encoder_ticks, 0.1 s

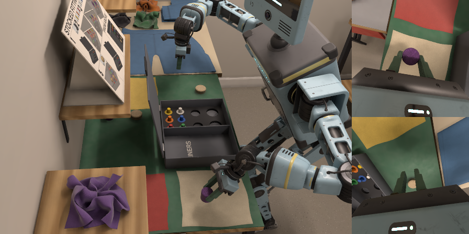R joints 129 65 -95 120 -87 90 -112, 447 -310 140, 6 -1 -100, -23 -97 0, 22. L joints 111 88 -92 128 61 -57 43, 474 403 85, 55 -3 -84, -9 -100 -2, 41. Torso joints 378. Base. Camera 758 1121 1126, -16 -72 -67, -98 18 3
3518,2789,970,3415,1055,3075,775,22,3311,3052,1006,3504,2741,1399,2538,41,378,0,0,2048

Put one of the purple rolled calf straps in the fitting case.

3526,2802,959,3436,1061,3070,805,22,3309,3051,1004,3504,2739,1400,2540,36,380,0,-14,2069
